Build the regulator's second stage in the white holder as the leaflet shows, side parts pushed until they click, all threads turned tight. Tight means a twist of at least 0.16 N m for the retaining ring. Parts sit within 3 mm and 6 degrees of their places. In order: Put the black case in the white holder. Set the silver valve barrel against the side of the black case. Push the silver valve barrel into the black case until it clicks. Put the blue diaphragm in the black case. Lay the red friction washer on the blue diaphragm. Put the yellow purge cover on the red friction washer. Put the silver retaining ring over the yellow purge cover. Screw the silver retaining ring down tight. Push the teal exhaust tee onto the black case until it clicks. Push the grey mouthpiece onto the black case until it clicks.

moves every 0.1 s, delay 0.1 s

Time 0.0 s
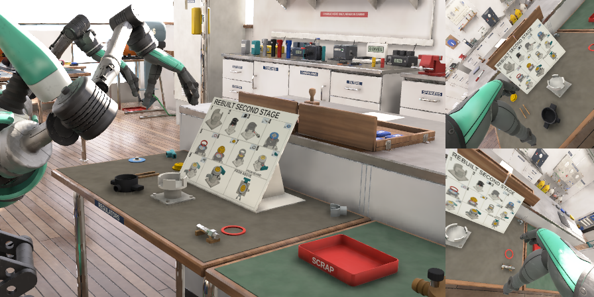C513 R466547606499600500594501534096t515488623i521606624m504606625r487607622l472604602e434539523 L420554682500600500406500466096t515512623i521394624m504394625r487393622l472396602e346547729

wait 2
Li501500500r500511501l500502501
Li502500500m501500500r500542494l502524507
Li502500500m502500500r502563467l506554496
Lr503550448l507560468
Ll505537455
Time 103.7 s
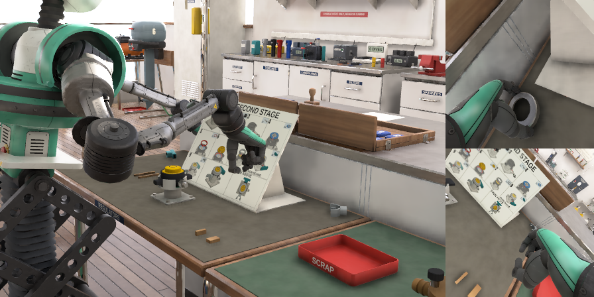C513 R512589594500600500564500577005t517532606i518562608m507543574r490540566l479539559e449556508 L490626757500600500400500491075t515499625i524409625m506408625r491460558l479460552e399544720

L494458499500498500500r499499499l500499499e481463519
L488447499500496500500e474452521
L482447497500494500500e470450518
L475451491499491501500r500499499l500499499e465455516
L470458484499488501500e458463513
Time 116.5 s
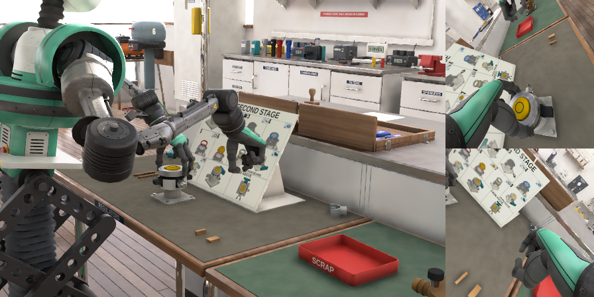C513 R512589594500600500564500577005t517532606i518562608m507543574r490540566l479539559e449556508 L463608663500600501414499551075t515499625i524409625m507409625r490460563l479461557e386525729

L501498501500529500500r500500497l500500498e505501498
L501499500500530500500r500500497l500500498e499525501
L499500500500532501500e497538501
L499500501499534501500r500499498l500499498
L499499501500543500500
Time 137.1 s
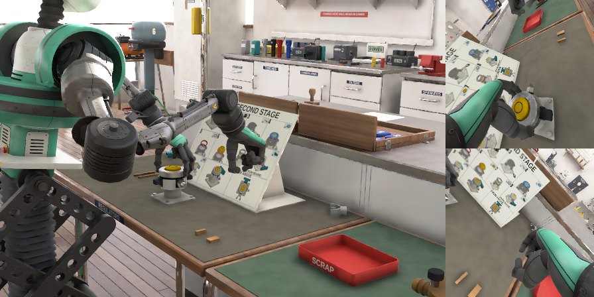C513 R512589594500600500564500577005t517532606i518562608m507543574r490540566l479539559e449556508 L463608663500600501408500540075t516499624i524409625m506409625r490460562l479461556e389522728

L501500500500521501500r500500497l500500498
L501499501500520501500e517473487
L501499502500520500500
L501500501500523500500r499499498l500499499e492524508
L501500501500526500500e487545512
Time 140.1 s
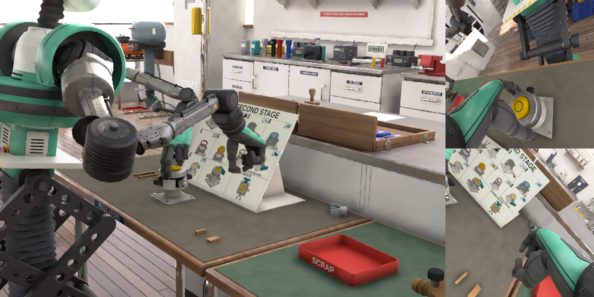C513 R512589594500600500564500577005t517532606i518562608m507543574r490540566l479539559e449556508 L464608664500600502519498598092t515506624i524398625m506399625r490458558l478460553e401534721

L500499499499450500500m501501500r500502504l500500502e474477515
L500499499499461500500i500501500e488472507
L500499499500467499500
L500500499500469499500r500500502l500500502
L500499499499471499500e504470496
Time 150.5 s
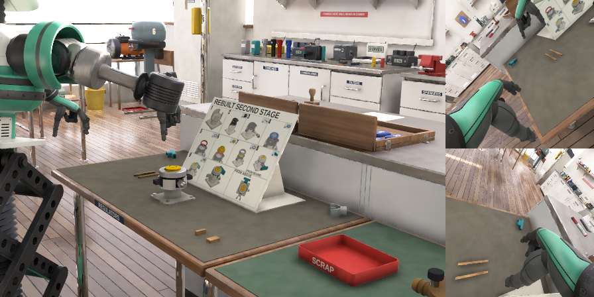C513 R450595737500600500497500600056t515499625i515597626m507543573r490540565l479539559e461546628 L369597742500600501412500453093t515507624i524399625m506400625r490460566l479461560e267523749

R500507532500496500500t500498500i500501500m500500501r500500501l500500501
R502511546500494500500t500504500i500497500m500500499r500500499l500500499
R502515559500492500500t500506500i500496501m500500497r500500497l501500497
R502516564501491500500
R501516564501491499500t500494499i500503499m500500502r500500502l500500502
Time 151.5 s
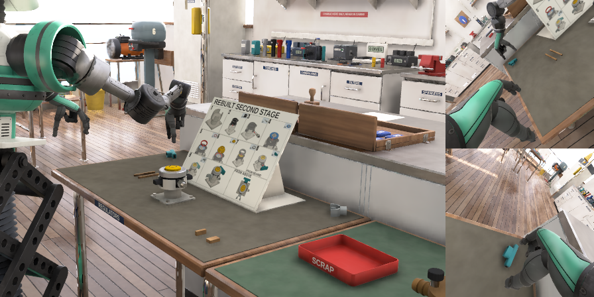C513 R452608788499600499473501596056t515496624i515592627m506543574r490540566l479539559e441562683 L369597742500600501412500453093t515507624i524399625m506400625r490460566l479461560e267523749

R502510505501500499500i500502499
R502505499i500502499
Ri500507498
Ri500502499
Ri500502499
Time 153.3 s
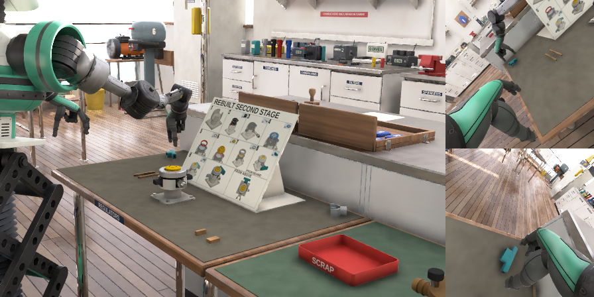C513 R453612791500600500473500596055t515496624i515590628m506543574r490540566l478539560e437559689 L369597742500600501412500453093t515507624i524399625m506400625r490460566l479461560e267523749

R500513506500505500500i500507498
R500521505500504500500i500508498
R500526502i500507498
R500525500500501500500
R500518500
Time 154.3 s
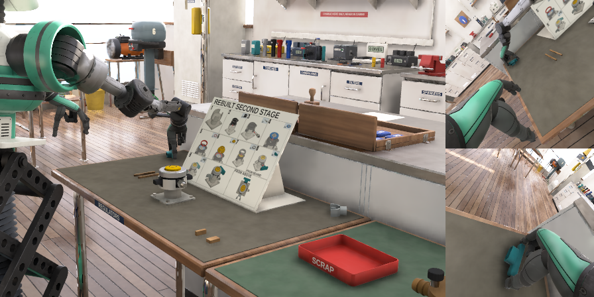C513 R453625793500600500479500598058t515496624i515595627m506543574r490540566l478539560e431559694 L369597742500600501412500453093t515507624i524399625m506400625r490460566l479461560e267523749

hold
Ri500504496
Ri500505497
Ri500501498
hold
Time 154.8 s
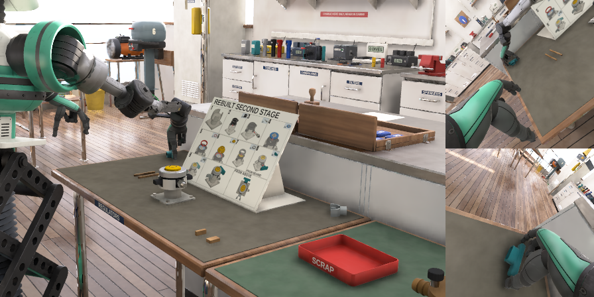C513 R454625793500600500479500598060t515496624i515599623m506543574r490540566l478539560e432560694 L369597742500600501412500453093t515507624i524399625m506400625r490460566l479461560e267523749

Ri500499500
Ri500497502
Ri500496503
hold
Ri500496502
Ri500498501
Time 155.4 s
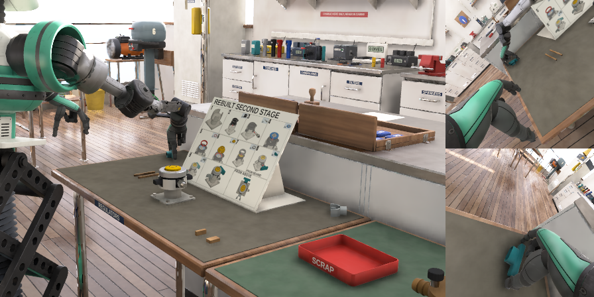C513 R453625793500600500479500598060t515496624i515598625m506543574r490540566l478539560e431559694 L369597742500600501412500453093t515507624i524399625m506400625r490460566l479461560e267523749

R500503500i500499501
R500504499
R500505499
hold
hold
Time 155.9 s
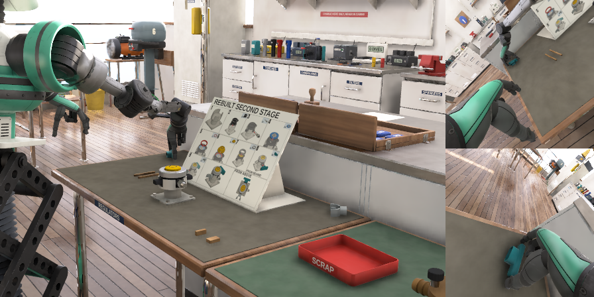C513 R453625793500600501479499598059t515496624i515597626m506543574r490540566l478539560e431559694 L368597741500600501412500453093t515507624i524399625m506400625r490460566l479461560e267523749

R501500497
R502497495498501500500
R502496496
hold
Ri500501500
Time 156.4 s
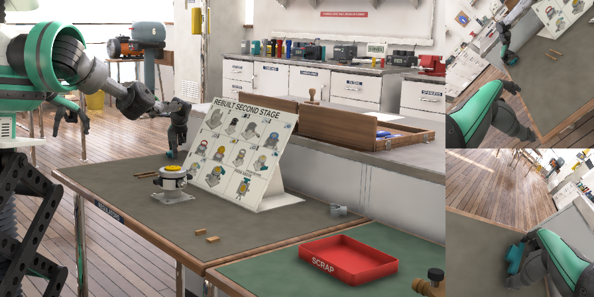C513 R454624792500600500480500598059t515496624i515597626m506543574r490540566l478539560e433561692 L369597742500600500412500453093t515507624i524399625m506400625r490460566l479461560e267523749

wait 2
Rt500506500i500496500
hold
Rt500505500
Rt500505500i500497500
Rt500505500i500497500
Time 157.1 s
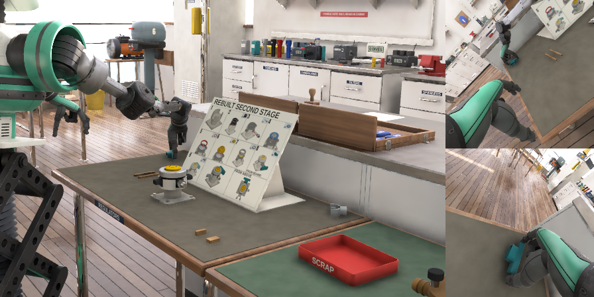C513 R454624792500600500480500598051t515503624i515593626m506543574r490540566l478539560e433560692 L369597742500600501412500453093t515507624i524399625m506400625r490460566l479461560e267523749

Rt500505500i500497500
Rt500506500i500495500
Rt501518500i501482501m500500497r500501498l501501498
Rt502530497i502470499r500500497
Rt502532496i502468498m500500497r500500497l501500497
Rt501533495i502467496m500500497r500500497l501500497
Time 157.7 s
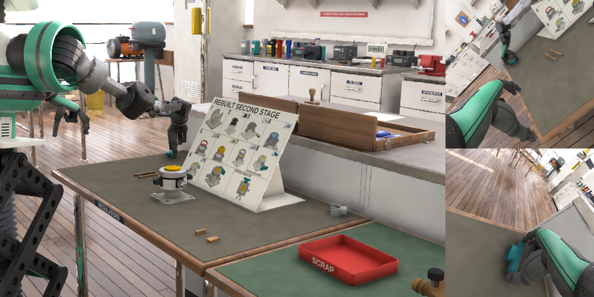C513 R454624792500600500480500598046t515506624i515591626m506543572r490540564l479540558e433560692 L369597742500600501412500453093t515507624i524399625m506400625r490460566l479461560e267523749

Rm500500497r500500497
Rm500500497r500500497l500500498
Ri503467497m500500497r500500497l500500498
hold
R500498500m500500497r500501497l500501498
R500494500
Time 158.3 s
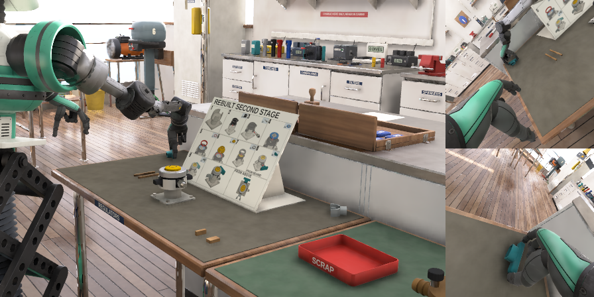C513 R454624792500600500480500598046t515506624i515591626m506544567r490540559l479540554e433560692 L369597742500600501412500453093t515507624i524399625m506400625r490460566l479461560e267523749

R500488500
R501473498m500501498r499501499l500501498
R502458494
R505448488500499500500
R506447482t503532495m500501499r500502499
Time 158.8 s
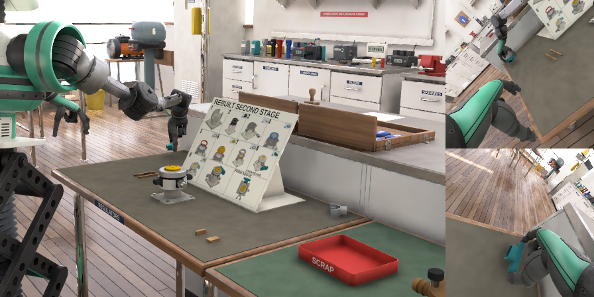C513 R454614791500600500479500598046t514506624i515591626m506544563r490541557l478541551e437561689 L369597742500600500412500453093t515507624i524399625m506400625r490460566l479461560e267523749

R508448477500498500500e525493476
R509451472500497500500
R512458464499496501500
R515466457499496502500
R517476450500496501500
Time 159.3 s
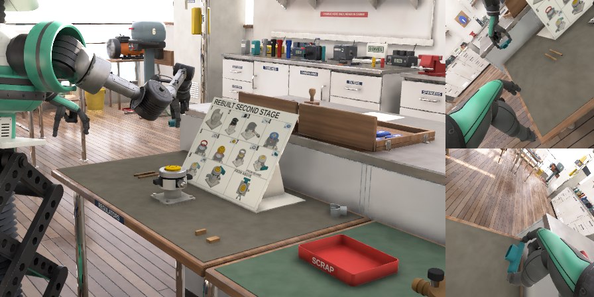C513 R458590779501600500475500597047t515506624i515591626m506545562r490543556l478541551e449558676 L369597742500600500412500453093t515507624i524399625m506400625r490460566l479461560e267523749

R517485447500495501500
R518492445499494501500
R519497444499494501500
R519500443499495501500
R519500443499495501500
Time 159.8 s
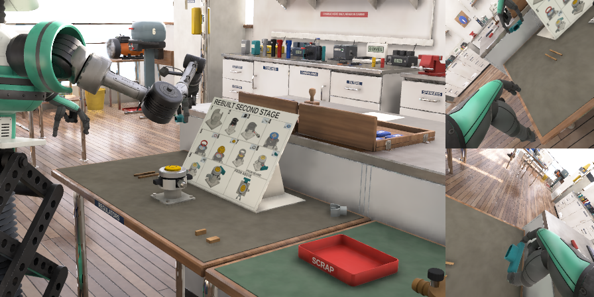C513 R466583753501600500467500594047t515506624i515591626m506545562r490543556l478541551e458556653 L369597742500600500412500453093t515507624i524399625m506400625r490460566l479461560e267523749

R519500443499495501500
R519499444500494501500e503479451
R518500445500494501500e496491457
R517500446500495501500e488509465
R517501445499495501500e484519471
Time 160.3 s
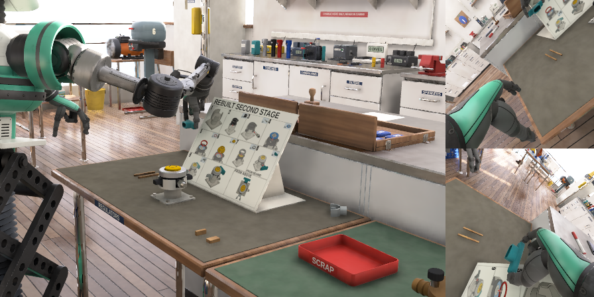C513 R475582726501600500458500591047t515506624i515591626m506545562r490543556l478541551e460548627 L369597742500600500412500453093t515507624i524399625m506400625r490460566l479461560e267523749

R518502444499495501500
R519508443499495501500
R518513445499495501500
R516523448499495501500
R514531453499495501500
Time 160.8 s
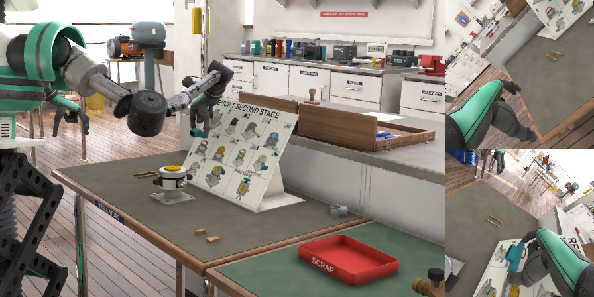C513 R483585699500600500450500587047t515506624i515591626m506545562r490543556l478541551e451558615 L369597742500600500412500453093t515507624i524399625m506400625r490460566l479461560e267523749

R511541460499496500500
R508547466499497500500
R500547472
R492541477499499500500
R489526484
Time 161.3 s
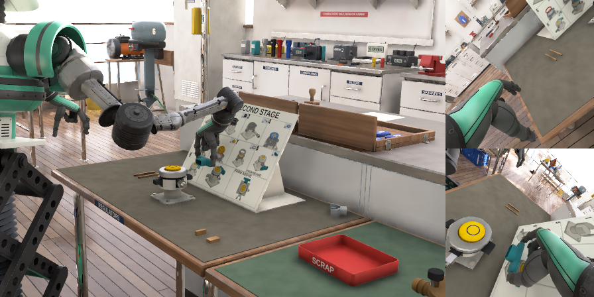C513 R488605680500600500445500584047t515506624i515591626m506545562r490543556l478541551e442565608 L369597742500600501412500453093t515507624i524399625m506400625r490460566l479461560e267523749

R490512491
R495502496
hold
hold
hold
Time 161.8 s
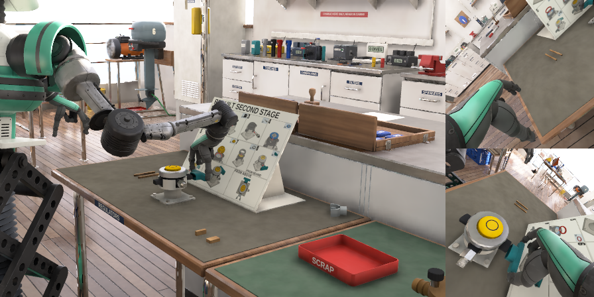C513 R484612676500600499445501583047t515506624i515591626m506545562r490543556l478541551e437568605 L369597742500600501412500453093t515507624i524399625m506400625r490460566l479461560e267523749

hold
R499500503
R499500505501499501500
R499500505
R499500504
R498500502
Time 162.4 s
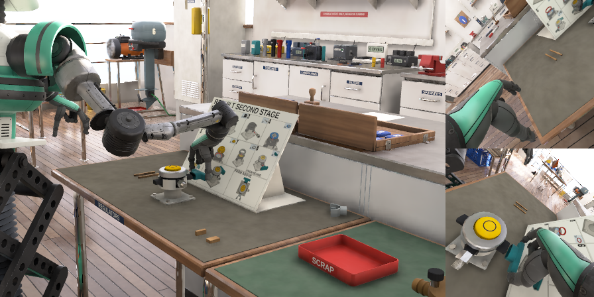C513 R484612677499600500444500583047t515506624i515591626m506545562r490543556l478541551e438568606 L369597742500600501412500453093t515507624i524399625m506400625r490460566l479461560e267523749

R497499499
R495499497
R494500496
R494500495
R494500495
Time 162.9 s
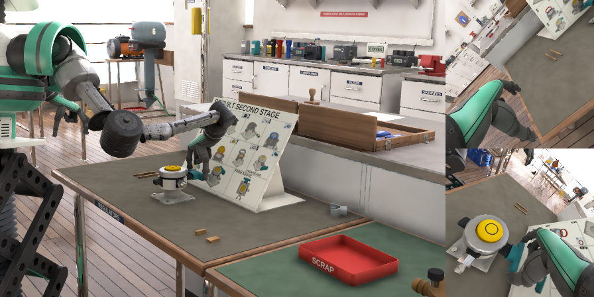C513 R482612677499600500444500583047t515506624i515591626m506545562r490543556l478541551e437568605 L369597742500600501412500453093t515507624i524399625m506400625r490460566l479461560e267523749

R493499496
R493499496
R494499496
R496500497
R498500498
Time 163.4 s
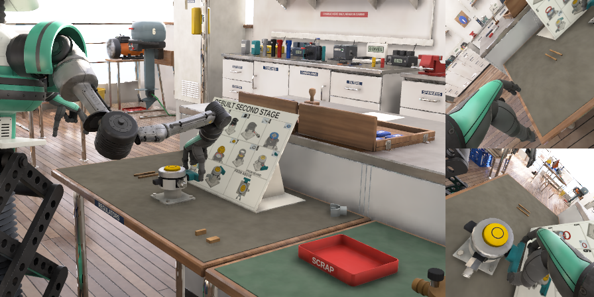C513 R479612675500600500444500583047t515507624i514591626m506545562r490543556l478541551e434569602 L369597742500600501412500453093t515507624i524399625m506400625r490460566l479461560e267523749

hold
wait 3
R497499498500501501500t503541492i504458493
R495499496500503500500t504543491i505456492
R493499494500504500500i505455492
R492500493499504500500
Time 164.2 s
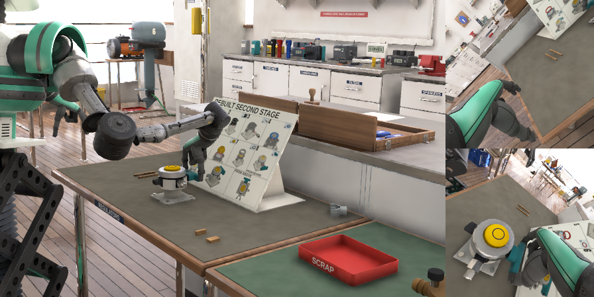C513 R479612674499600500446499584046t512507624i513591625m506545562r490543556l478541551e432570602 L369597742500600500412500453093t515507624i524399625m506400625r490460566l479461560e267523749

R491500492499504501500
R490500492499504501500t511543491
R490500492499503501500t511543491i507456493
R490500492499502501500
R491500493499503501500
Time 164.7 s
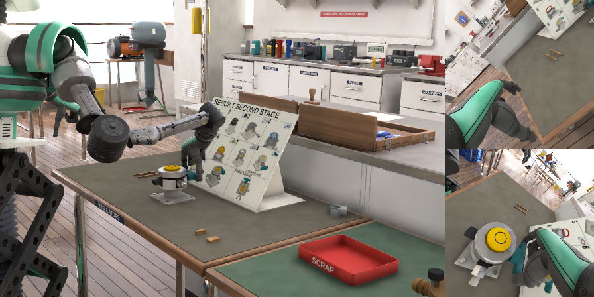C513 R477612673500600500453500588045t504509623i512592625m506545562r490543556l478541551e429571599 L369597742499600500412500453093t515507624i524399625m506400625r490460566l479461560e267523749

R492500493499504501500
R492500494499499501500
R492500494499494501500t515541492
R492500494499493501500
hold
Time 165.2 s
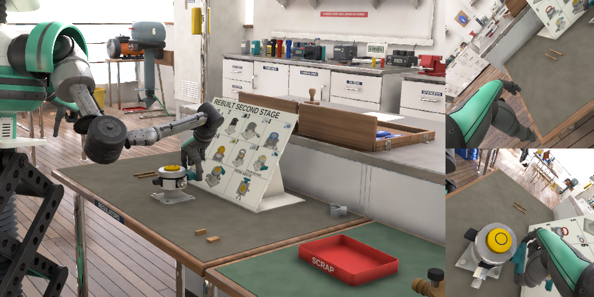C513 R477612673500600501454499589044t501510623i512593625m506545562r490543556l478541551e428571599 L369597742499600500412500453093t515507624i524399625m506400625r490460566l479461560e267523749

hold
R494500496499496501500
R496500498499495501500
R498500499499494501500
R500499500499493501500
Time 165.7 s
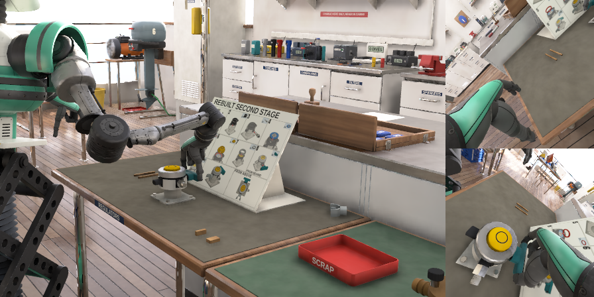C513 R477612673500600500451500587045t503510623i512593625m506545562r490543556l478541551e429571599 L369597742499600500412500453093t515507624i524399625m506400625r490460566l479461560e267523749

R501499501499493501500
R502500501500494501500
R502500501
R503500501t504541490
R503499501
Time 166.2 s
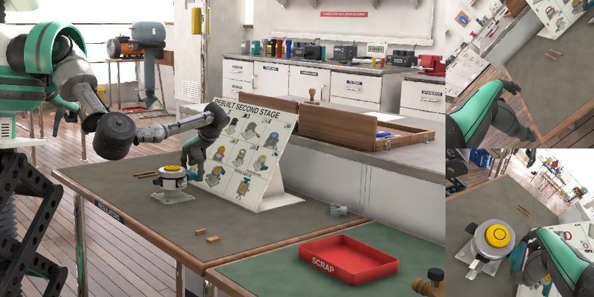C513 R478612674499600500444499583045t511509624i515594625m506545562r490543556l478541551e433570602 L369597742500600500412500453093t515507624i524399625m506400625r490460566l479461560e267523749

R502499501
R502499501
hold
Rt501540490
hold
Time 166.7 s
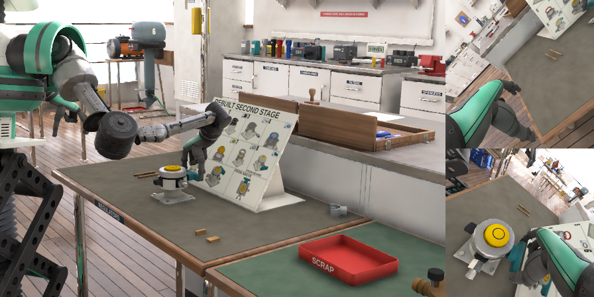C513 R479612675499600500444499583045t512510624i516594625m506545562r490543556l478541551e434569603 L369597742500600501412500453093t515507624i524399625m506400625r490460566l479461560e267523749

hold
R499500499t499521498i501475500
R498500498t501500500i500499500e499497496
Rt500499500i500501500
R499498499t500499500i500502500
R499494500t500499500i500501500
R500487500t500498500i500502500
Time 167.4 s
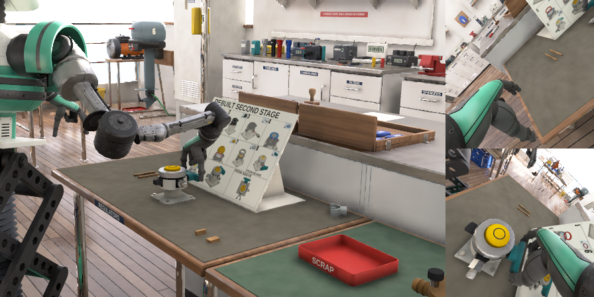C513 R479612674499600500444499583049t511507624i516596625m506545562r490543556l478541551e434569602 L369597742500600501412500453093t515507624i524399625m506400625r490460566l479461560e267523749

R500477500t502489499i500507499m500499504r500498503l500499503
R500470500t503488500m500498507r500497504
R500467500t503492500i500502500m500498507r500498507l501498506
R501469500i499498501m500500506l500499504
R501478500t500501500i499496501m500500505r500499503l500500502
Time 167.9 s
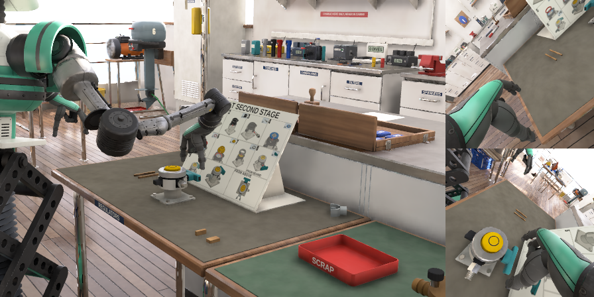C513 R478601674499600500444499583063t514495624i516603624m506543569r490540560l478540554e435567601 L369597742500600501412500453093t515507624i524399625m506400625r490460566l479461560e267523749

R500487501t500501500i499495501r500500502l500500502
R500495500i500496500m500500502r500500502
Rr500500502
Rl501500501
Rr500500501l501500501
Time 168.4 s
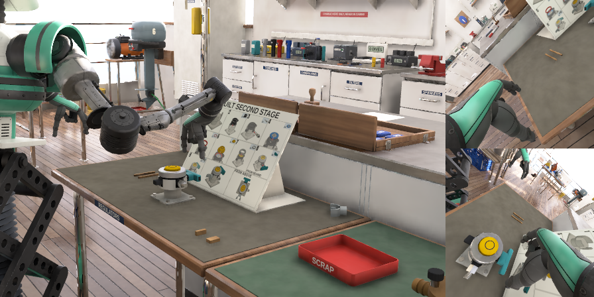C513 R478595674499600500443499582059t515497624i515597625m506543574r490540565l478539558e437565601 L369597742500600501412500453093t515507624i524399625m506400625r490460566l479461560e267523749

hold
Rl500500501
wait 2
R501501501t500506500i500493500
R502502503t500511500i500488500
R504504504t500512500i500487500
R505506505500500499500t500512500i500487500
R505508505t500511500i500487500
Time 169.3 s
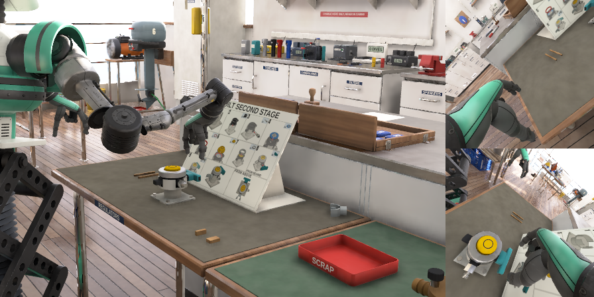C513 R480596675499600500443499582041t515508624i515584625m506543574r490540566l479539560e437565602 L369597742500600501412500453093t515507624i524399625m506400625r490460566l479461560e267523749

R505508505t500510500i500488500
R505507505500499500500t500509500i500488500
R505507505t500509500i500488500
R504508505t500510500i500495500
R503509504500500499500t500511500i500495500
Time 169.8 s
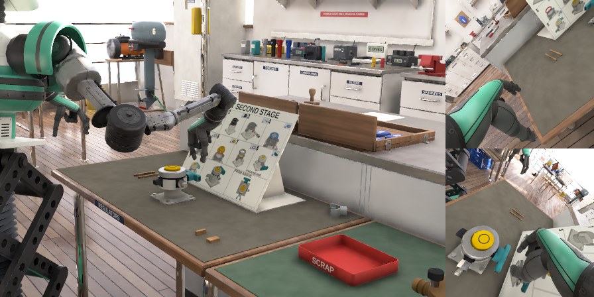C513 R482600678499600500443500582016t515523625i515565626m506543574r490540566l479539560e440565604 L369597742500600501412500453093t515507624i524399625m506400625r490460566l479461560e267523749

R503509503t500501499i500496499
R502510502t501500499i501494499m500500498r500500498l500500498
R501510501t500503500i500499500m500500501r500501500l501500500
R500511501t500503500i500499500m500500499r500500499
R500511500m500500499r500500499l500500499
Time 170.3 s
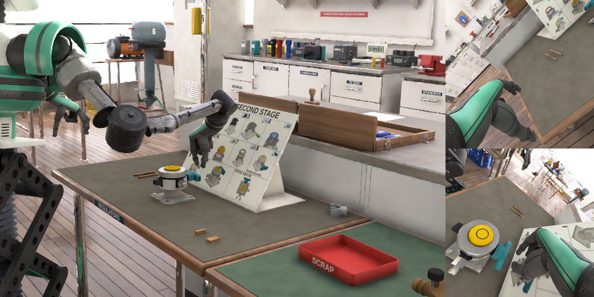C513 R483605679500600500443500582007t515530624i516560625m506543574r490540565l479539559e440566605 L369597742500600501412500453093t515507624i524399625m506400625r490460566l479461560e267523749

R500510500t500502500i500501500m500500501r500500501l500500501
R500510500t500502500i500499500m500500501r500500501l500499500
R499510500t500501500i500501500l500500501
R499511499t500502500i500498500
R499510499t500501500i500501500
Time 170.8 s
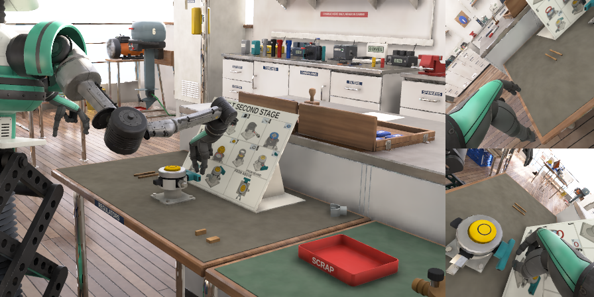C513 R483610679500600500443500582004t515532624i516560625m506543574r490540566l479539559e439567606 L369597742500600501412500453093t515507624i524399625m506400625r490460566l479461560e267523749

R499507499
R499504499t500499500
R498502498
R496501497
R495500497
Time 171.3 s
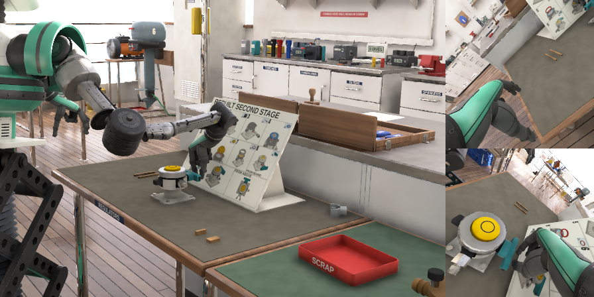C513 R483613679500600500443500582004t515533624i516560625m506543574r490540566l479539560e438568606 L369597742500600501412500453093t515507624i524399625m506400625r490460566l479461560e267523749

R495499497
R495499497
R496499497
R496500497t501502500i500499500r500500499l500500499
Rm500500498r500500498l500500498
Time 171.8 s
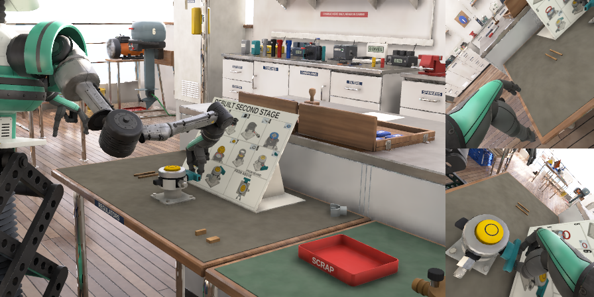C513 R481613678501600500443500582004t514533624i515561625m506544574r490540566l479539560e436568604 L369597742500600500412500453093t515507624i524399625m506400625r490460566l479461560e267523749

Rm500500497
Rt502502500i501497500r500500498l501500498
hold
R497500497
R495500496m500500499
R493500495t502501500
